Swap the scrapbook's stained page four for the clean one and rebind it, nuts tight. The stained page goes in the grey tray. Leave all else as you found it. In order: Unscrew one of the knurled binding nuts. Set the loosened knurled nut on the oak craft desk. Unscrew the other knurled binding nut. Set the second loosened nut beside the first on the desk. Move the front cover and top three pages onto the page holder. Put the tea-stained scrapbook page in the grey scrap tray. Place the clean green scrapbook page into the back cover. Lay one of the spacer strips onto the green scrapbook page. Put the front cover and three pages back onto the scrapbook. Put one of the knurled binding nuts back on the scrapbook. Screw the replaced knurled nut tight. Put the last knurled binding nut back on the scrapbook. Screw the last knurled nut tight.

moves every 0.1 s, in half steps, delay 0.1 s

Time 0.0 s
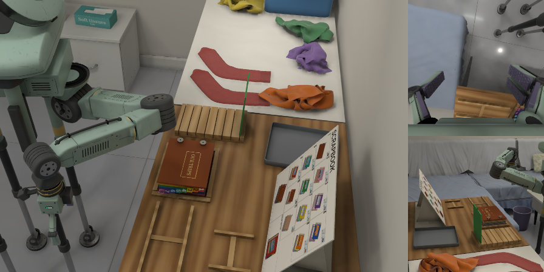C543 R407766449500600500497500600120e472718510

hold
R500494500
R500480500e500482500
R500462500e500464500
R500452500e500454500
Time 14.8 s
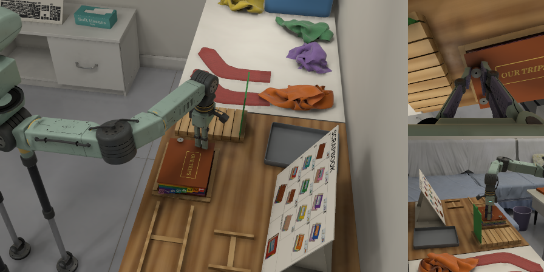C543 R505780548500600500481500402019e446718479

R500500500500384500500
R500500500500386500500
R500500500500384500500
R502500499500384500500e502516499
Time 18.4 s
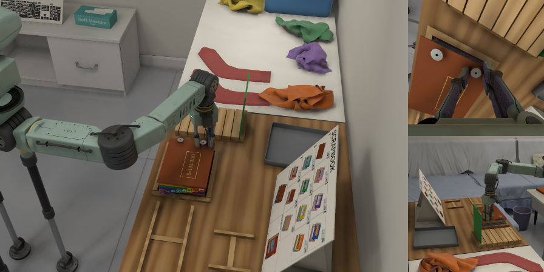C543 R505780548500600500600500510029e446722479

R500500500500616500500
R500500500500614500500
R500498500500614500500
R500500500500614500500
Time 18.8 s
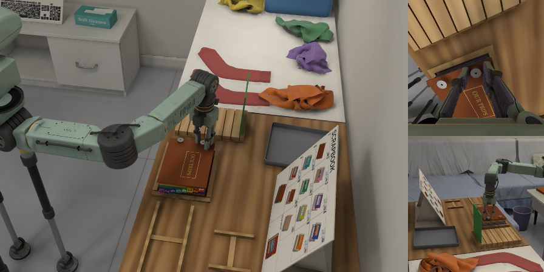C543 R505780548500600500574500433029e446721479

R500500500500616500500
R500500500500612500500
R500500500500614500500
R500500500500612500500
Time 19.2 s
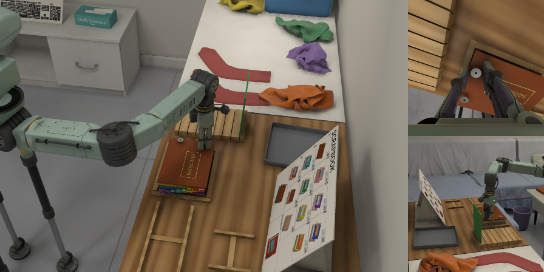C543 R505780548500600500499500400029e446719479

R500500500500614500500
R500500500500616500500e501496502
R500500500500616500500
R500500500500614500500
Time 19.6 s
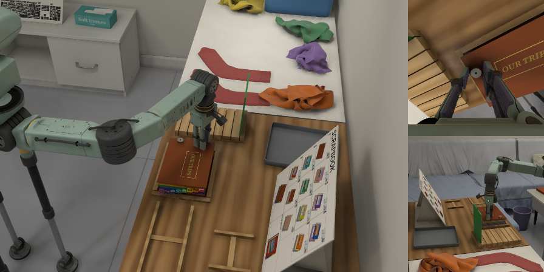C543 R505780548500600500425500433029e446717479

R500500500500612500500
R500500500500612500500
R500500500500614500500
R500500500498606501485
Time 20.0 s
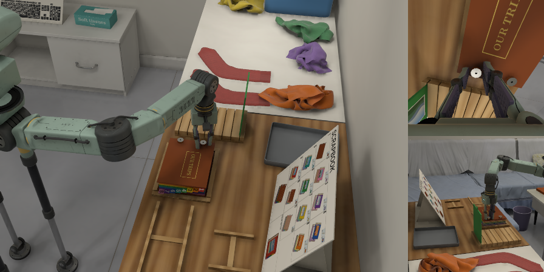C543 R505780548500600500400500509029e445715479

R498500501500570500500
R500500500500518500500
R500500500500456500500
R500500500500410500500
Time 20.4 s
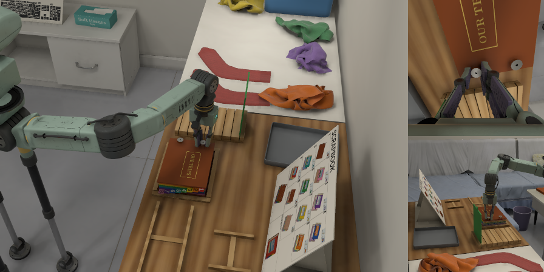C543 R505780548500600500404500526019e445714480

R500500500500388500500
R499500498500384500500
R499500498500386500500
R499500498500386500500
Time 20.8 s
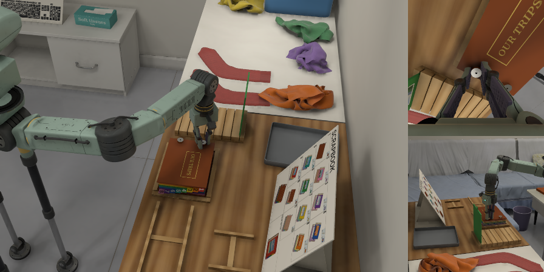C543 R505780548500600500415500447019e446716479

R500500500500386500500
R500500500500384500500
R502500499500388500500
R501500497500384500500
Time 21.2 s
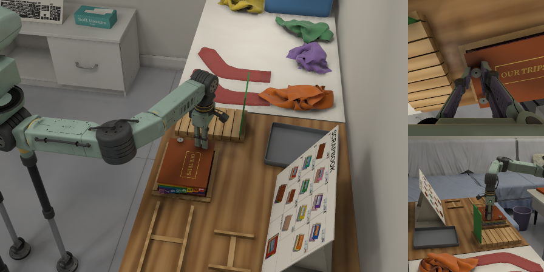C543 R505780548500600500482500402019e446718479

R502500499500386500500
R500500500500386500500
R500500500500386500500
R500500500500386500500
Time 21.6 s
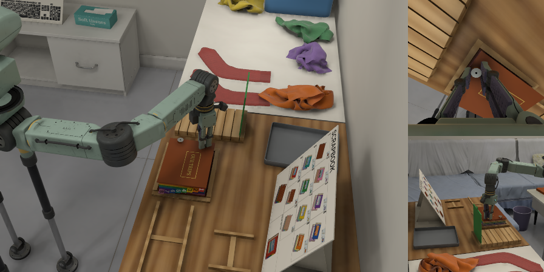C543 R505780548500600500560500420019e446720479

R502500499500386500500e503518501
R500500500500384500500
R500500500500386500500
R500500500500384500500
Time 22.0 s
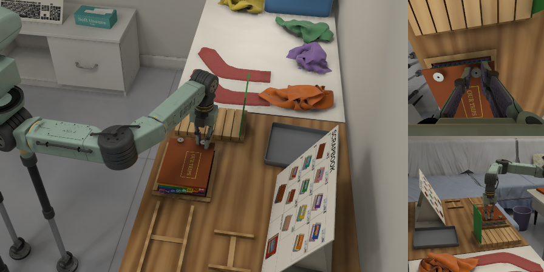C543 R505780548500600500600500492019e447723479

R500500500500388500500
R500500500500388500500
R501500502501386502500
R501500502501384502500
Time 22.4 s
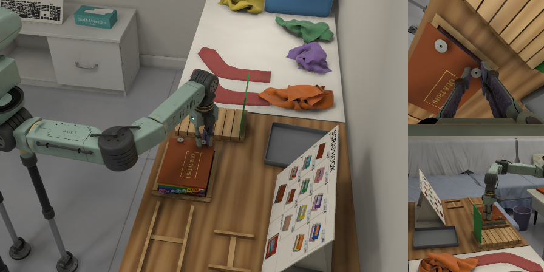C543 R505780548500600500574500567019e447724479

R501500502500384500500
R500500500500384500500
R500500500500388500500
R498500501500388500500
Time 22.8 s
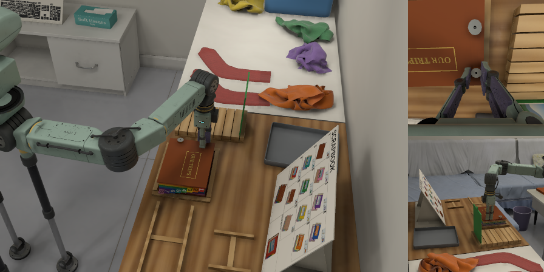C543 R505780548500600500499500600019e447724479

R498500501500386500500
R498500501501392502500
R498500501501430502500
R498500501500474500500
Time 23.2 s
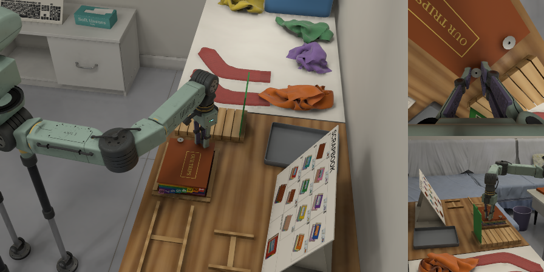C543 R505780548500600500435500576019e447725479

hold
hold
R500500500500502500510
R500500500500510500500
R500500500500548500500
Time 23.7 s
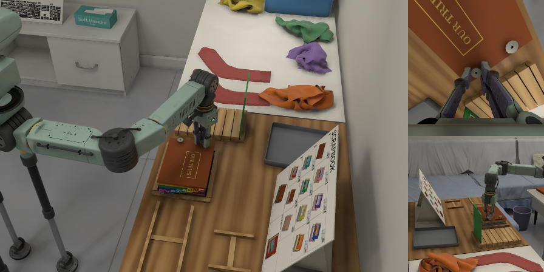C543 R505780548500600500434500575022e447725479

R500500500500588500500
R500500500500610500500
R500498500500614500500e500502500
R500498500500614500500
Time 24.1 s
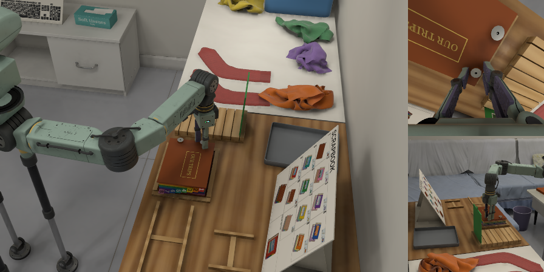C543 R505780548500600500492500600029e447724479

R500500500500612500500
R500500500500612500500
R500500500500614500500
R500500500500616500500
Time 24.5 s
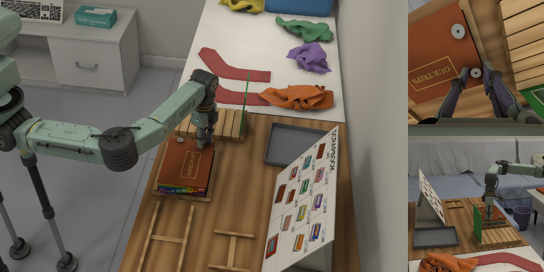C543 R505780548500600500568500573029e447724479

R500500500500614500500
R500500500500616500500
R500500500500614500500
R500500500500614500500
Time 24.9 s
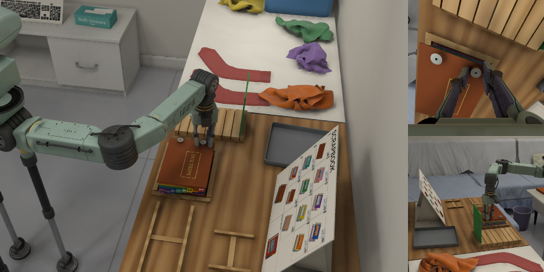C543 R505780548500600500600500499029e447722479

R500500500500616500500
R500500500500616500500
R500500500500614500500e499498498
R500500500500612500500
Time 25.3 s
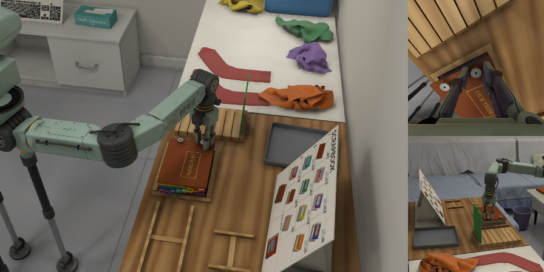C543 R505780548499600500567500425029e446721479

R500500500500616500500
R500500500500614500500
R500500500500614500500
R499500498500614500500
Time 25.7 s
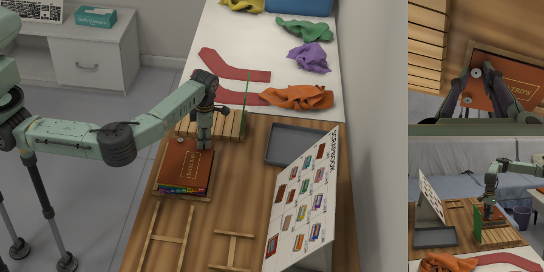C543 R505780548500600500489500401029e446719479

R500500500498612501500
R500500500498616501500
R500500500500616500500
R500500500500614500500
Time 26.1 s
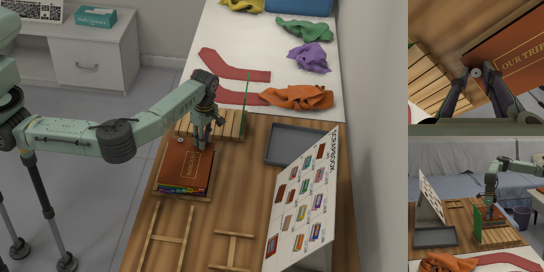C543 R505780548500600500419500442029e446716479

R500500500500612500500e498492501
R500500500500612500500
R500500500500608500485
R500498500500570500500
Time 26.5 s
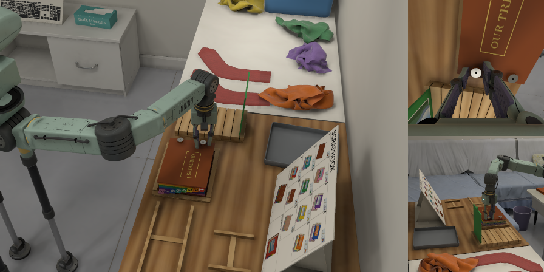C543 R505780548500600500402500519029e445714480

R500500500500518500500
R500500500500456500500
R500502500500410500500
R500502500500388500500
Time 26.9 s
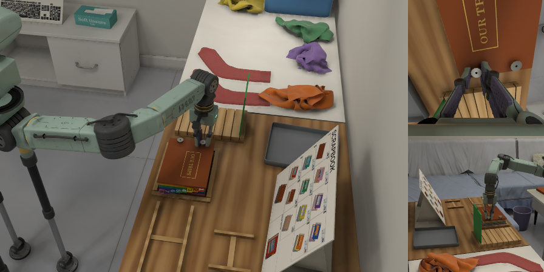C543 R505780548500600500402500518019e445714480

R500502500500384500500
R500502500500386500500
R500502500500384500500
R499502498500384500500
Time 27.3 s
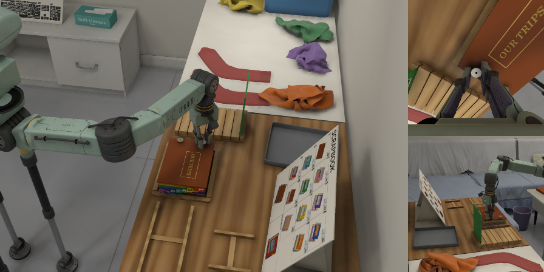C543 R505780548500600500421500439019e446717479

R499502498500386500500
R499502498500386500500
R501502497500388500500
R501502497500388500500
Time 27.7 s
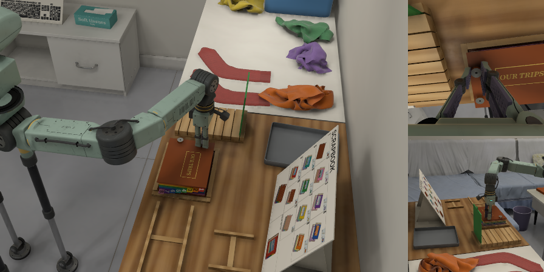C543 R505780548500600500492500400019e446719479

R501502497500384500500
R502502499500386500500
R502502499500384500500
R502502499500386500500
